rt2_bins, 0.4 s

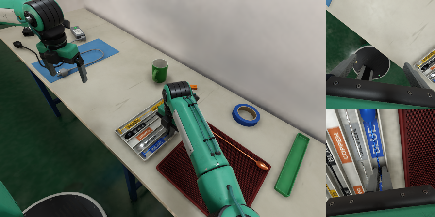R 602 -218 19, -1 0 -100, -11 -99 0, 7. L 460 147 182, 0 1 -100, 43 -91 -1, 110. Camera 242 -412 614, 55 37 -75, 62 -79 7

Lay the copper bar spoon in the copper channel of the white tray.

0 132 122 175 127 128 143 176 128 128 128 128 128 128 0
